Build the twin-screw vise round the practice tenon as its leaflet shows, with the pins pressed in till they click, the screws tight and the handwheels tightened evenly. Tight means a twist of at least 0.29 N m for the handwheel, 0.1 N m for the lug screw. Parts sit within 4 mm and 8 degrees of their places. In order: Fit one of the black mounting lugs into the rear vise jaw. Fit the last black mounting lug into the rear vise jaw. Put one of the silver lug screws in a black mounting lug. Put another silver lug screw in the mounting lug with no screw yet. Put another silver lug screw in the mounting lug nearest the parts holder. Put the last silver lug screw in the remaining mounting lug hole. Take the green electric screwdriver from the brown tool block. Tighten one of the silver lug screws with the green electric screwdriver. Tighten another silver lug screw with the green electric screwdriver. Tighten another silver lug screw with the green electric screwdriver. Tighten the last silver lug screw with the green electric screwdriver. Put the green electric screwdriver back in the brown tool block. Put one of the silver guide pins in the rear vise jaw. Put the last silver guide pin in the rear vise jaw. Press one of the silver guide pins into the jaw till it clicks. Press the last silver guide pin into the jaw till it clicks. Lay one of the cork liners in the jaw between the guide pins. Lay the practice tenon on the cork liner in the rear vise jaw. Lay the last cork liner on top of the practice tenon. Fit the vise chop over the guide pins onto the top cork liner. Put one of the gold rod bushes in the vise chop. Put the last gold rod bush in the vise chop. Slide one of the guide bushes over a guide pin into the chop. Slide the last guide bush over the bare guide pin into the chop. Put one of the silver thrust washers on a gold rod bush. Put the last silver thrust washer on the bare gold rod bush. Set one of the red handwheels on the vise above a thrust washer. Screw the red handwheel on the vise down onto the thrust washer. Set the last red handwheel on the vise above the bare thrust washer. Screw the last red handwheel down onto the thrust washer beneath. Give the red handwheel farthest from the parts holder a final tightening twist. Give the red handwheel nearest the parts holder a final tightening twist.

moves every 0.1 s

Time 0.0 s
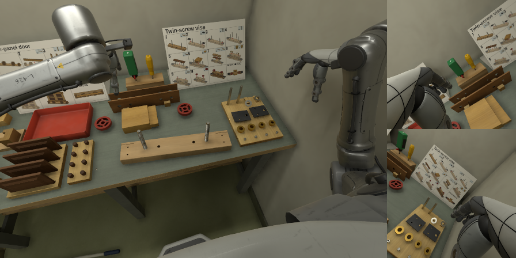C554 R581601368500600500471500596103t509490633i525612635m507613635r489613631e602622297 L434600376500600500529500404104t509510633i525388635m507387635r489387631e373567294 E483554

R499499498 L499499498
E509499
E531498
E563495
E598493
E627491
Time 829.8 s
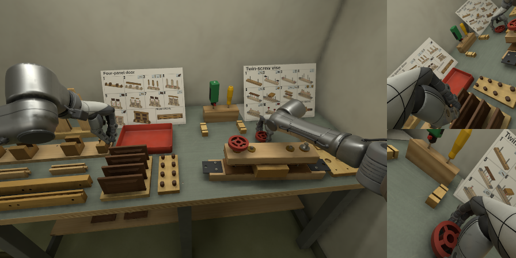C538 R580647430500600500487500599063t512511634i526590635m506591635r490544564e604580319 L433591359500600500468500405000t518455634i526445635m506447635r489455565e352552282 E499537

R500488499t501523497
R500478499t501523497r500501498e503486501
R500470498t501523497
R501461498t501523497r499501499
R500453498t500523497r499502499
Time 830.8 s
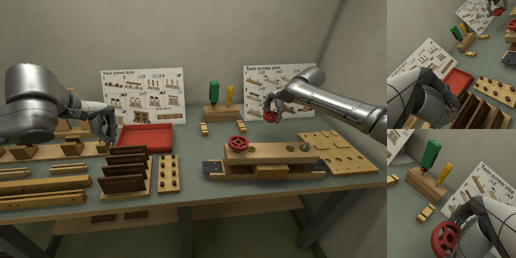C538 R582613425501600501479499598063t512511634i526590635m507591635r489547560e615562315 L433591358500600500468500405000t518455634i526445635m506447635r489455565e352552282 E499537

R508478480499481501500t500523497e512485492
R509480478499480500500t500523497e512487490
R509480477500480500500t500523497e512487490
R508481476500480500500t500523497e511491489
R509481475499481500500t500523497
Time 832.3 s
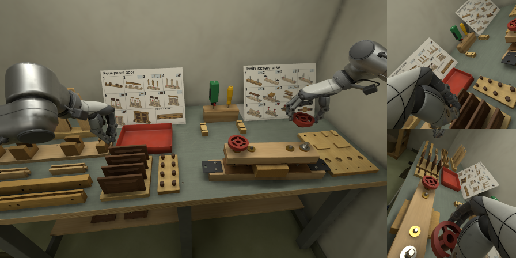C538 R595596391500600501405500531063t512511634i526590635m507591635r489547560e630553300 L433591359500600500468500405000t518455634i526445635m506447635r489455565e352552282 E499537

R508499477500482500500t499523497e501499499
R507499478499483500500t499523497e500501502
R506497482499484501500t499523497e498501504
R504499485499487500500t499523497e497502504
R503503488499490500500t499523497e497502504
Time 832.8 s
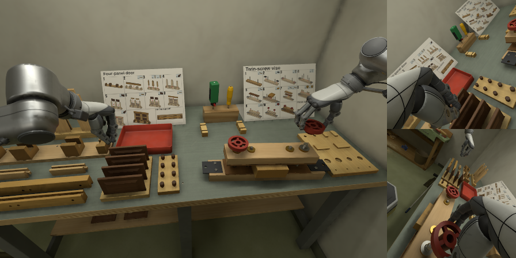C538 R598596382500600501400500504063t512511634i526590635m507591636r489547560e631553298 L433591359500600500468500405000t518455634i526445635m506447635r489455565e352551282 E499537

R502505492499494500500t499523497
R501505495500497500500t499523497
Rt499523497
Rt499523497
Rt499523497
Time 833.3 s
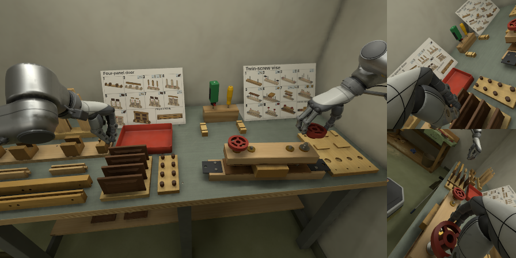C538 R599598380500600500400500498063t512511634i526590635m507591636r489547560e632553298 L433591359500600500468500405000t518455634i526445635m506447635r489455565e352551282 E499537

Rt499523497
R499500498t499523497
R498505498t499523497
R498510498t499523497
R497512498t499523497
R497512498501499500500t499523497
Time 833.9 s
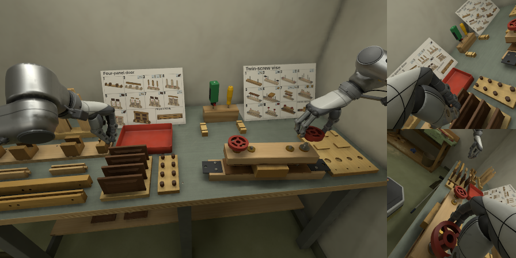C538 R599602380500600500400500498063t512511634i526590635m507591636r489547560e632555298 L433591359500600500468500405000t518455634i526445635m506447635r489455565e352551282 E499537

R497509498t499523497
R498505498t499523497
Rt499523497
Rt499523497
Rt499523497
Rt499523497
R499499499t499523497
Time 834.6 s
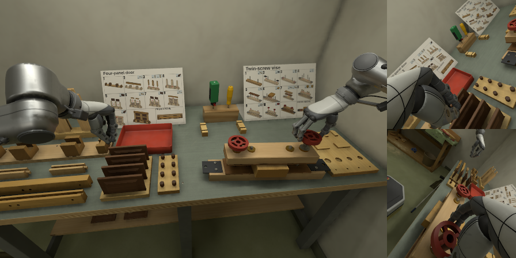C538 R598606380500600501400500497063t512511634i526590635m507591636r489547560e632557297 L433591359500600500468500405000t518455634i526445635m506447635r489455565e352551282 E499537

R499501499t499523497
R499503498t499523497
R500503498t499523497
R500503499t499523497
R499503499t499523497
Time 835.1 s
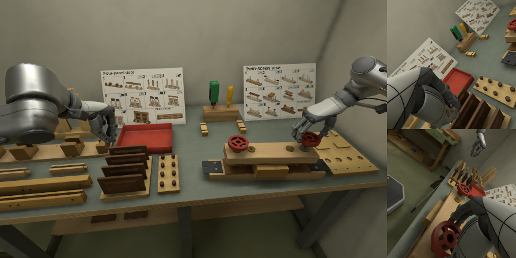C538 R598608380500600501400500497063t512511634i526590635m507591636r489547560e632558297 L433591359500600500468500405000t518455634i526445635m506447635r489455565e352551282 E499537

R499497498t499523497
Rt499524497
Rt499524497
Rt499524497
Rt499524497
Rt499524497
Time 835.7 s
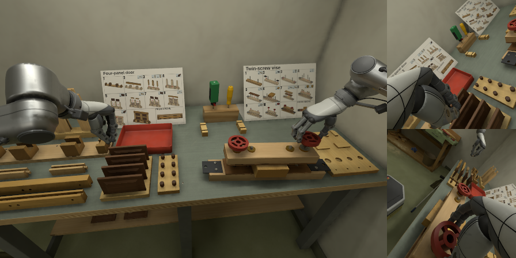C538 R598608380500600501400500497063t512510634i526590635m507591636r489547560e632558297 L433591359500600500468500405000t518455634i526445635m506447635r489455565e352551282 E499537

R500499498500506500500t499513499i499493500m500494499
R500499498500518500500t500501500i500499500m500499500
R500500498500531500500t500499500i499500500m500500501
R501500498500543500500t500501500i500499500m500499500
R501500498501550500500i499500500m499499499r501497508
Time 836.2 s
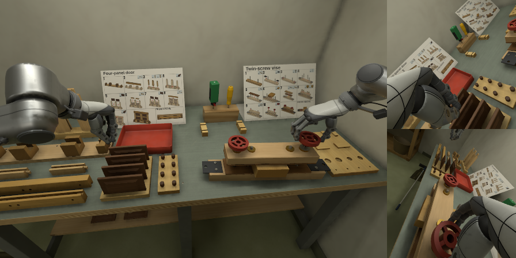C538 R598608380501600500406501535066t512509634i526591635m507592636r489547560e638555288 L433591359500600500468500405000t518455634i526445635m506447635r489455565e352551282 E499537

R501499498501552500500t500507500i499497500m499497499r501497510e517478465
R500500498501551501500t501511500i499494500m499494499r500498506
R499500498501550501500t500512500i499492500m500492499r500501498
R499499498502549501500t500511500r500500497
R499500499502550500500t500510499i499492500r500500497
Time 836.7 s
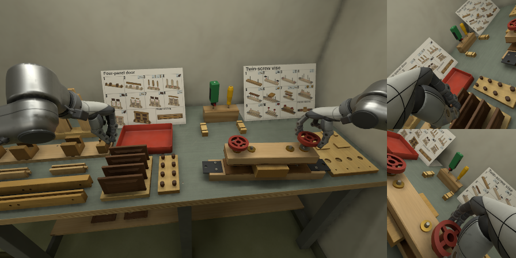C538 R598608380501600499468501595064t512511634i526592636m507592636r489545566e644548276 L433591359500600500468500405000t518455634i526445635m506447635r489455565e352551283 E499537

R499500499501552500500t500511499r500501497
R499499499501554500500t500511499r500501497
R499499499501554500500t500511499r500501497
R499499499500554499500t499510499r500501497
R500499499500552499500t500507500i499495500m500496500r500501499
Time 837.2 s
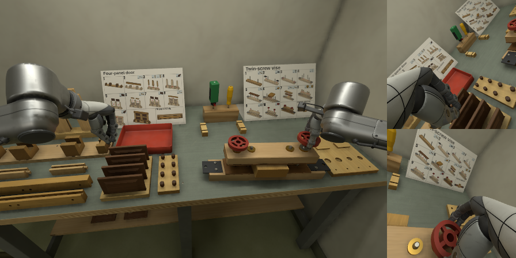C538 R598608380499600500549501587064t512511634i526591636m507592636r489546562e639558287 L433591359500600500468500405000t518455634i526445635m506447635r489455565e352551283 E499537

R499499499500544499500t500502500i500499500m500499500r500500501e476515537
R499499498499531498500t500501500i500501500m500501500r500499502
R500499498499505498500t500501500i500502500m500501500
R500499499500479499500t500499500m500501500
R501499498500458500500i500501500m500501500
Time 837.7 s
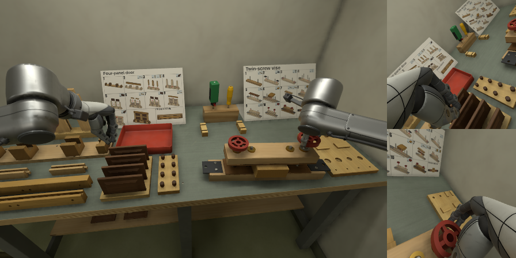C538 R598608380500600499582500557067t512510634i527593636m507593636r489545563e635561294 L433591359500600500468500405000t518455634i526445635m506447635r489455565e352551282 E499537

R501499498500448500500t499497500i500503500m500504500
R500499498501443500500i500503500m500504500e521479462 Le501503502
R499499499501443501500t500497500m500503500r500500501
R500499499501444501500m500501500r500499504
R500499499501447501500t500499500i499500500m500499500r500499506
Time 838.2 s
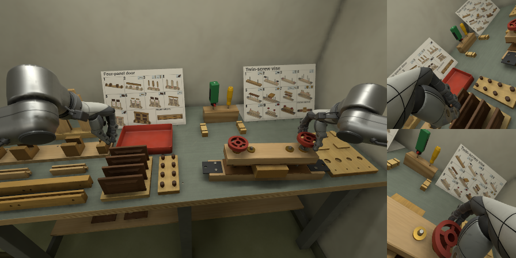C538 R598609380502600499505501600074t511506634i526596636m507597636r489545563e643552278 L433591359500600500468500405000t518455634i526445635m506447635r489455565e352552283 E499537

R501498499501450501500r500499506
R501498500501451501500r500499504
R501498500501451501500r500499503
R499498500500448501500
R498498500500445501500r500500501
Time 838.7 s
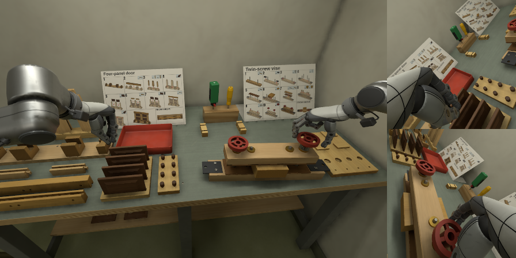C538 R599609380502600501420501560074t511506634i525597636m507596636r489543571e641551282 L433591359500600500468500405000t518455634i526445635m506447635r489455565e352552283 E499537

R497498499499443501500
R498499499499447501500t500503500i500498500m500497500
R498498499499455501500t501505500i500496500m500495500
R498498499499474500500
R498498498499502500500t501504500i500496500m500496500e498499503
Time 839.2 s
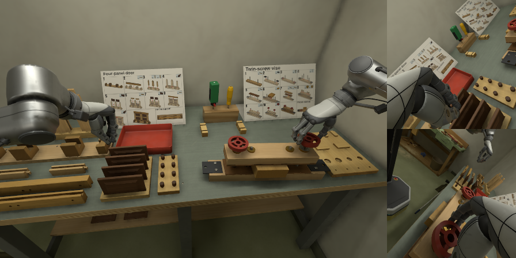C538 R598609380499600502401499484067t512509634i525593636m507592636r489543571e630559300 L433591359500600500468500405000t518455634i526445635m506447635r489455565e352552282 E499537

R500499498499528499500t500502500i500501500m500499499e516493478
R501499497499546500500t500507500i500499500m500498499r500500498
R500499498500554500500t500511500i500497500m500496499r500500497
R500499498501556500500t500511500m500494500r500500497
R499499499501554500500t500511499i499494500m500492499r500500497
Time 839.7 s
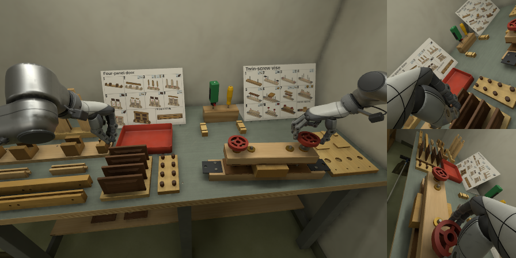C538 R598608380501600500411501546065t512511634i526593636m507593635r489543569e640552284 L433591359500600500468500405000t518455634i526445635m506447635r489455565e352551283 E499537

R499499499501551501500t500510499m499491499r500500497
R498500499501549501500t500510499r500500497
R498499498502550501500t500510499r500500497e503507493
R499499499502553500500t500511499m500493499r500501497
R499499499501555500500t500511499r500501497
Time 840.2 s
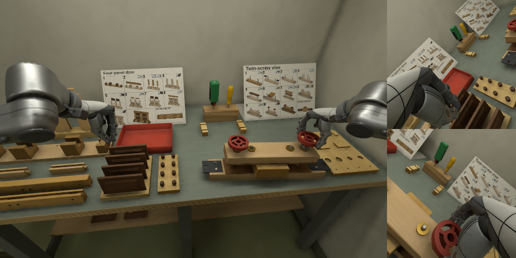C538 R598608380501600499491501600064t512511634i525592636m506592635r489544564e644550277 L433590359500600500468500405000t518455634i526445635m506447635r489455565e352551283 E499537

R499499499501557500500t500511499
R499499499500558499500t500511499r500501498
R500499499500557499500t500509500i500495500m500494500e475519545
R500499499500550499500t500504500i500498500m500497500r500501500
R500498499499540499500t500501500i500501500m500501500r500499501
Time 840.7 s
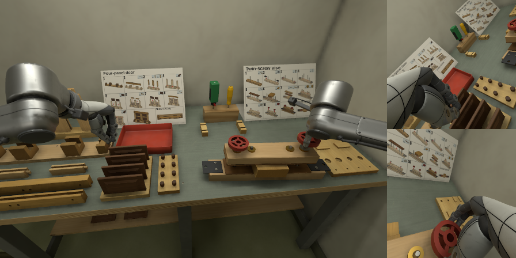C538 R598609380499600500576500565065t512510634i526592636m507591636r489545561e636560292 L433591359500600500468500405000t518455634i526445635m506447635r489455565e352552283 E499537

R500499499499515499500t500500499
R500499499500487499500t500499500i499501500m500501500e504494495
R501499498500464499500i500501500m500501500
R501499498500450499500t500498500i500503500m500503500
R500499498500444500500t500498500i500503500m500503500
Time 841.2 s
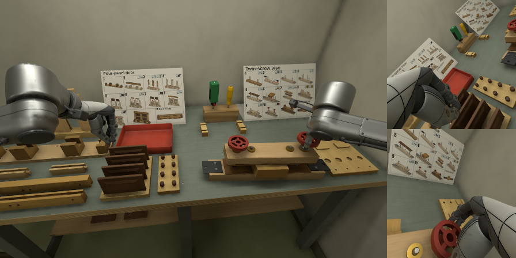C538 R598609380501600499557500582069t512508634i526594636m507594635r489544562e638557288 L433591359500600500468500405000t518455634i526445635m506447635r489455565e352552283 E499537

R499499499501442501500t500498500i500502500
R500498499501444501500t500498500r500500503
R500498499501446501500i500499500r500499505
R501498499501449501500i500499500r500499506
R501498500501451502500i500500499r500500505
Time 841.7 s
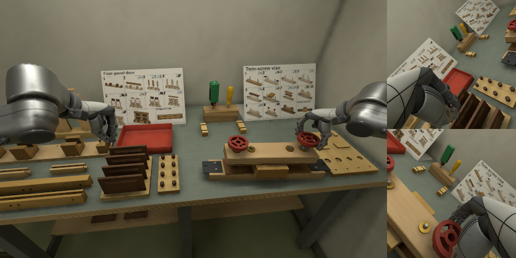C538 R598609380502600499473501596073t511506634i526596636m507596635r489543566e644549276 L433591359500600500468500405000t518455634i526445635m506447635r489455565e352552283 E499537

R501498500501451502500r500500504
R499498500500449501500i500501500
R498498500500446501500e483517537 Le501501501
R497498499500444501500
R498498499500445501500t501503500i500497500m500498500
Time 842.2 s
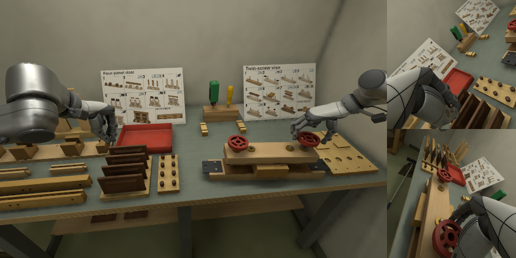C538 R599609380501600502408500539074t511506634i526597635m507596636r489543571e638553289 L433590359500600500468500405000t518455634i526445635m506447635r489455565e352551283 E499537

R498498499499452500500t501506501i500495500m500495500
R498498499499463500500
R498498499499479500500t500502500i500499500m500499500
Rt500506500i500498500m500498500r500500499
Rt500511499i500496500m500497499r500500497
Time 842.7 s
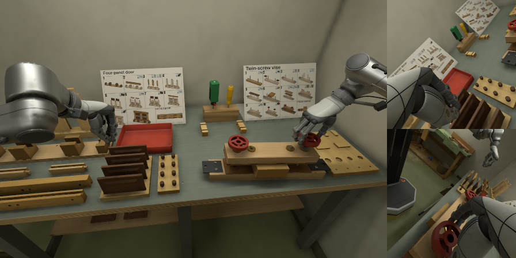C538 R598608380498600502403499477067t512510634i526593635m507593636r489543571e629558302 L433590359500600500468500405000t518455634i526445635m506447635r489455565e352551282 E499537

Rt501512499i500495500m500495499
R499499498500503499500t501513499i500495500m500494499r500500497
R498500499499514499500t500512499i499494500r500500497e506496493
R498500499499528499500t500512499r500500497
R499500498500543499500t500513499i499495500r500500497
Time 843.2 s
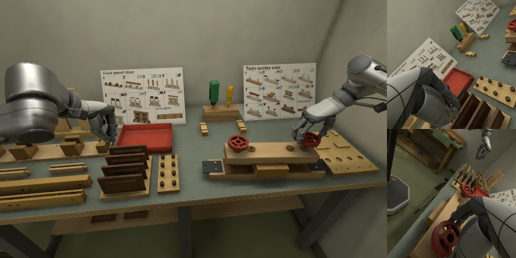C538 R598608380500600501401500490064t512511634i526591635m507592635r489543566e632556298 L433590359500600500468500405000t518455634i526445635m506447635r489455565e352551282 E499537

R499500498501552499500t500513500r500501497
R500500498501555500500t500512500i500496500m500496500r500501497
R500500498501555500500t500511499e518480464
R499500498502552500500t500512499r500501498
R498500498502549500500t500511499i499494500m500494499
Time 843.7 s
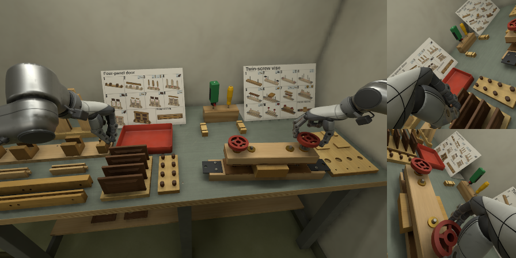C538 R598609380503600499437503578064t512512634i526592635m507592635r489544562e642548280 L433591359500600500468500405000t518455634i526445635m506447635r489455565e352551283 E499537

R498500499502549500500t500511499r500501499e505507490
R498500499502552500500t500510499m500495499r500502499
R498500499502555500500t500510500i499495500
R498499499501557500500t500509500
R499499500501557499500t500509500
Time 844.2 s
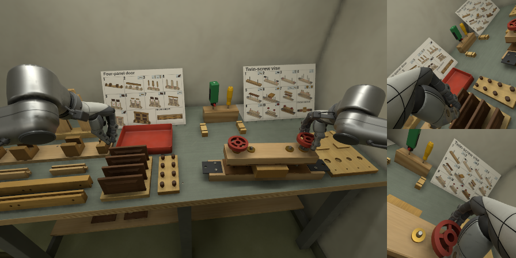C538 R598610380501600499524501597064t512512634i526592636m507592635r489547560e642554281 L433591359500600500468500405000t518455634i526445635m506447635r489455565e352552283 E499537

R499500500501557499500t500510499i499494500e476520544
R499499499500553498500t500506500i499497500m500497500
R499499499500545498500t500501500i500501500m500501500
R499499499500523498500t500499500
R500499499500495499500i500501500m500501500e501497499
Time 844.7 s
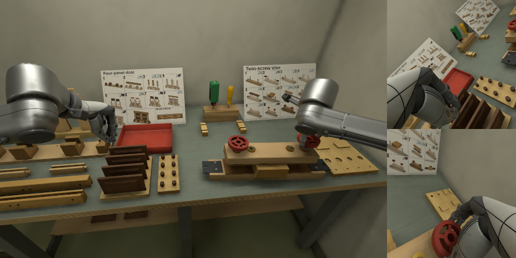C538 R598609380501600499585500552066t512510634i526593636m507594635r489547560e632562297 L433591359500600500468500405000t518455634i526445635m506447635r489455565e352551282 E499537

R501498498499470499500t500499500i500501500m500501500
R501498498500453500500t500499500i500502500m500501500
R500499498500445500500t500497500i500503500m500503500
R500499499500443501500m500502500e520480463
R500498499500443501500t500497500i500501500r500498504
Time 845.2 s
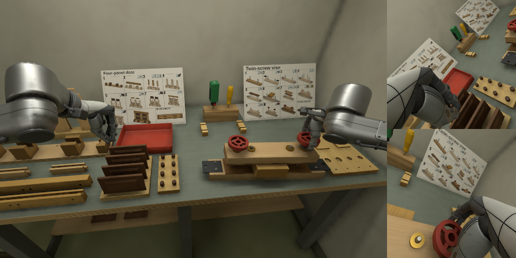C538 R597609380503600498526501597072t512508634i526596636m506596635r489547560e641554282 L433590359500600500468500405000t518455634i526445635m506447635r489455565e352551283 E499537

R501498499500445502500r500498505
R501498499501448502500r500499506
R501498500501451502500r500499506
R501498500500452501500r500499505
R500498500500450501500r500499504
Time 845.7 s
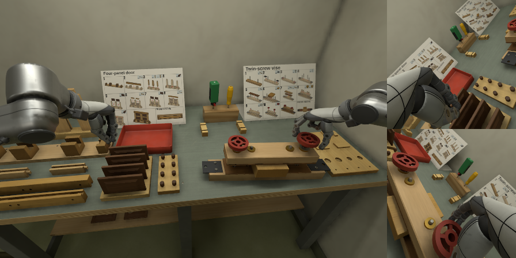C538 R598610380503600500447502585074t511506634i526596636m507596635r489544568e643548279 L433591359500600500468500405000t518455634i526445635m506447635r489455565e352551283 E499537

R499498500500447502500
R498497500499444502500
R498497499499443501500m500499500r500500501
R498498499499450501500t501503500i500496500m500495500e468514549
R498498499499460501500t501504500
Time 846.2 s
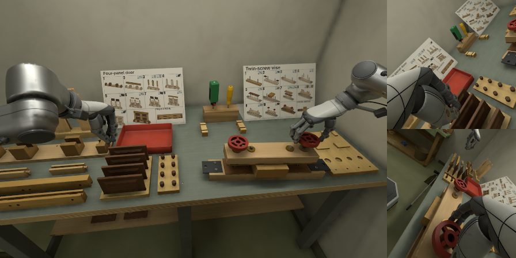C538 R598609380501600502400501507074t511506634i526596636m507596635r489544571e633556297 L433591359500600500468500405000t518455634i526445635m506447635r489455565e352551283 E499537

R498498499499485500500i500495500m500495500
R499499498499513499500t500499500i499500500m500499500
R500499498499537499500t500505500i500499500m500498500r500500499
R500498498500550500500t500509500i500497500m500497500r500500497e526485460 Le501503502
R500499498501555500500t500512500i500495500m500495500
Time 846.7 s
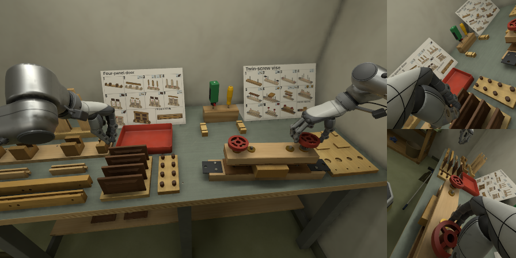C538 R598610380502600500403502526066t512509634i526592636m507591635r489544570e636554291 L433591359500600500468500405000t518455634i526445635m506447635r489455565e352551282 E499537

R500499498502556500500t500511500m500495499r500500497
R499499498502553500500t500511499i499493500m500492499r500500497
R499499498502550500500t500511499r500500497
R498499498502548501500t500510499r500500497
R498499498502551500500t500510499m500493499r500501497e501516499
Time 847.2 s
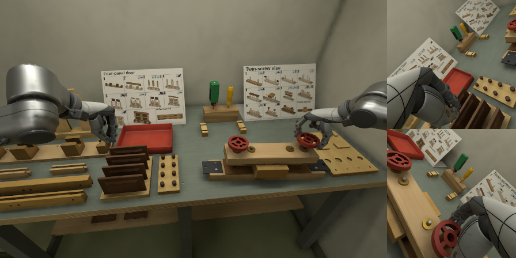C538 R598610380502600499462502592065t512510634i526592636m507591635r489544565e643547277 L433591359500600500468500405000t518455634i526445635m506447635r489455565e352552283 E499537

R498499499502554500500t500511500r500501497
R498499499502556500500t500510500r500501497
R498498499501557499500t500511500r500501497
R498499499500557499500t500511499e478520542
R499499500500555499500t500507500i499496500m500495500e473514546
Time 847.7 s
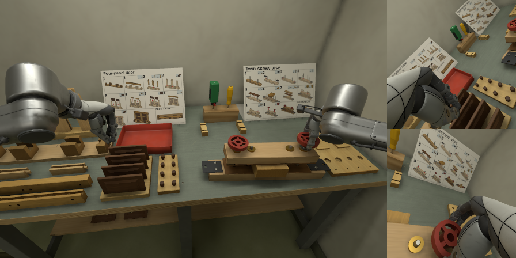C538 R598610380500600499555501584064t512511634i526592636m507591635r489546561e639557287 L433591359500600500468500405000t518455634i526445635m506447635r489455565e352552283 E499537

R499498499500547498500t500502500i500499500m500499500r500500501
R499498499500531498500t500499500i500501500m500501500r500499502
R499498499500503498500
R500498499500477499500t500499500i500501500m500501500
R501499498499457500500i500501500m500501500
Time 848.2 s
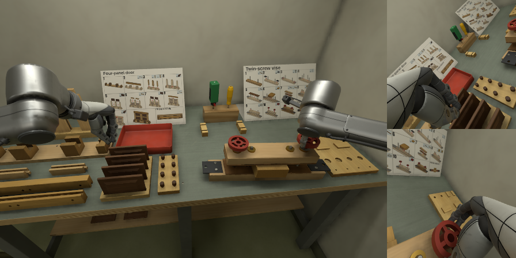C538 R598610380502600499577500563068t512509634i526593636m507593636r489545562e635560294 L433591359500600500468500405000t518455634i526445635m506447635r489455565e352552282 E499537

R501499498500447500500t500497500i500503500m500503500e523483464
R500499498500443501500m500503500
R500499498500443501500m500502500
R500498499501445501500r500499504
R501498500501448502500r500499506
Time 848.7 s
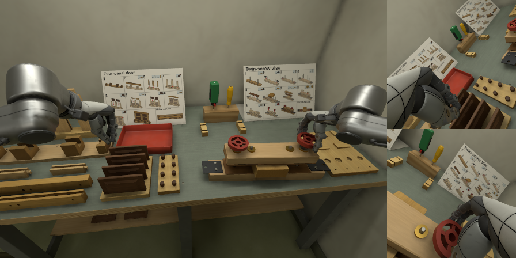C538 R598610380503600498502502600073t511506634i526596636m506596636r489545563e643551278 L433591359500600500468500405000t518455634i526445635m506447635r489455565e352552283 E499537

R501497500500450502500r500499506
R501497500500452502500r500500505
R500498500500451501500
R499498500500449501500
R498497500499447502500
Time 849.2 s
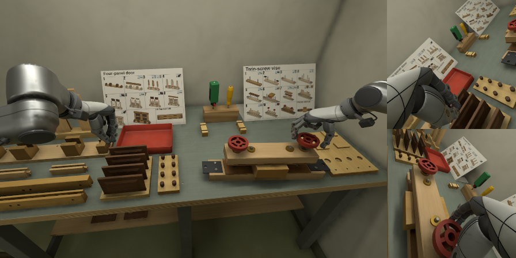C538 R598610380503600500425502566074t511506634i526596636m507596636r489544571e641550283 L433591359500600500468500405000t518455634i526445635m506447635r489455565e352552283 E499537

R498497500499445502500e474519547
R498498499499447501500t500502500i500498500m500497500
R497498499499455500500t501504500i500496500m500495500
R498498498499468500500
R498498498499484500500t501504500i500496500m500496500
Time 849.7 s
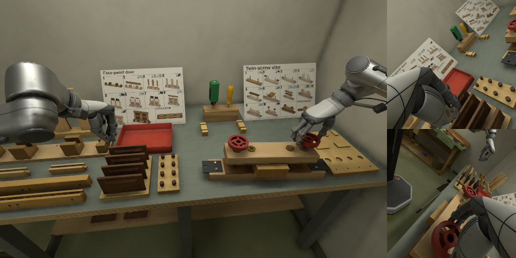C538 R598609380500600502401500485068t512508634i526593636m507593636r489544571e629557301 L433590359500600500468500405000t518455634i526445635m506447635r489455565e352551282 E499537

Rt500502500i499500500m500499500
R499498499499499500500t500507500i500499500m500497499r500500498
Rt500511500i500497500m500495499r500500497
R499499499t500511500r500500497
R499499499500506499500t500512499i500495500m500494499r500500497
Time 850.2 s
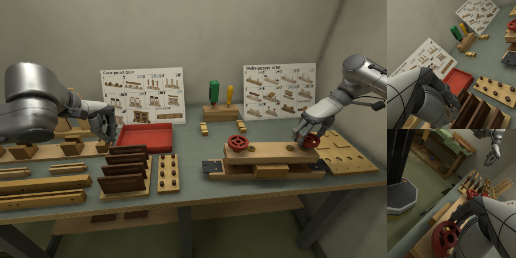C538 R598609380500600501403500477065t512510634i526591636m506591635r489544568e628557303 L433590359500600500468500405000t518455634i526445635m506447635r489455565e352551283 E499537

R499499499500518500500t500512499m500493499r500500497
R499499499501533500500t500512499r500500497e520493474
R500499499501546500500t500512499m500495499r500501497
R500499498501553500500t500512499r500501497
R500499498501555500500t500511499r500501497
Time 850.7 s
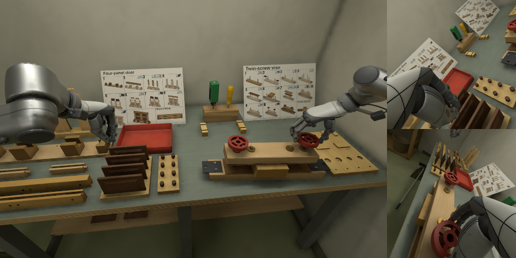C538 R598610380502600500404501527064t512510634i526591636m506590635r489544564e638553289 L433591359500600500468500405000t518455634i526445635m506447635r489455565e352552283 E499537

R500499499501553500500t500509500i499496500r500501497e515479469
R499499499502549500500t500508500i499496500
R499499498502546500500t500508500i499497500m500496500r500501499
R498499498502547500500t500510500i499496500m500495500e504508492
R498499499501550500500t500511500
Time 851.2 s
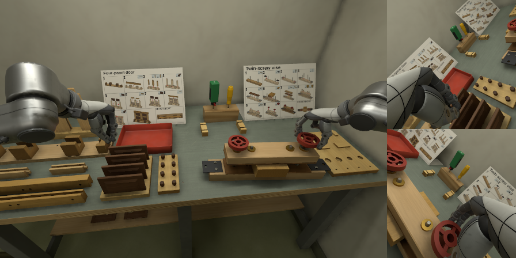C538 R598609380502600499468502595064t512510634i526591636m506591635r489546561e643547277 L433590359500600500468500405000t518455634i526445635m506447635r489455565e352552283 E499537

R498500499501553500500t500511499m501494499
R498499499501556499500t500512499i499494499m501493499
R499499499501557499500t500512499
R498499500501557499500t500511499
R498499500500553498500t500506500i499497500m500496500e474516543
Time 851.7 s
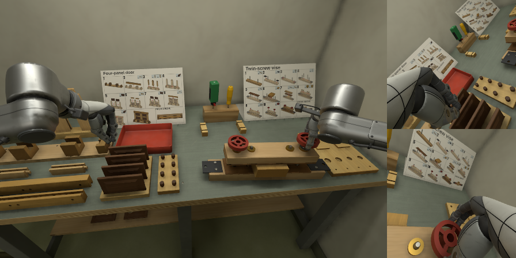C538 R598610380500600499560501580064t512511634i526591635m507591635r489546561e638557288 L433591359500600500468500405000t518455634i526445635m506447635r489455565e352552283 E499537

R498499499500544498500t500501500i500501500m500501500
Rt500499500
R499499499499495499500i500501500m500501500
R500498499499470499500t500499500i500501500
R501499498500453500500t500499500i500501500m500501500
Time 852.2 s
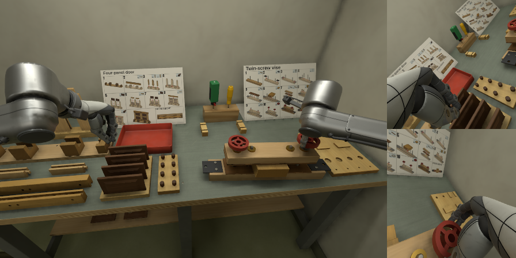C538 R598610380501600498575500567068t512509634i526593635m507594636r489546561e635558293 L433591359500600500468500405000t518455634i526445635m506447635r489455565e352551282 E499537

R501499498500445500500t499497500i500504501m500503500e524482462
R501499498500443500500i500503501
R500498499501444501500m500502500r500499503
R501499499501446502500i500499500r500499506
R502498499500448502500r500497507
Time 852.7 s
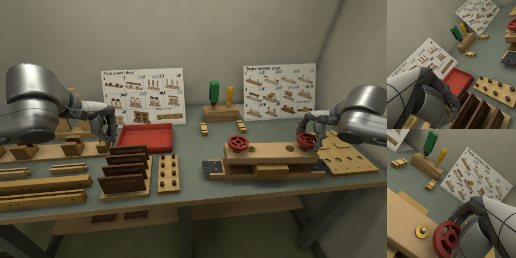C538 R597610380503600499488501599073t511506634i526596636m507596636r489545563e643550278 L433591359500600500468500405000t518455634i526445635m506447635r489455565e352552283 E499537

R502498499500450501500r500499506
R501497500500452501500r500499505
R500498500500451501500
R498498500500449502500
R498498499499446502500
